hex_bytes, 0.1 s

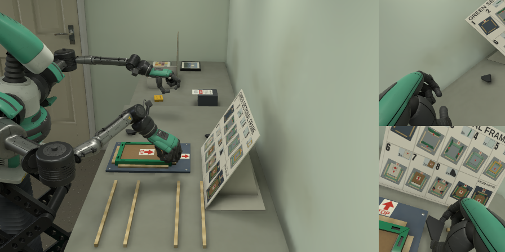R -59 682 1231, 5 97 24, 98 0 -20, 24, tips 15 19 124, 15 70 125, 7 45 63, -10 42 56, -22 42 51. L -64 597 1703, 46 89 -4, -88 46 8, 10, tips 18 -29 106, 18 -65 108, 6 -44 74, -10 -41 66, -21 -39 60. Base. Camera 760, 1 41 91, 100 -2 0

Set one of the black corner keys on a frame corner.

8E67A685D8287F676AE90800800800800800800800800800800800800800800800800800800800800800E41800800800800800800800800800800800800800800800800800800
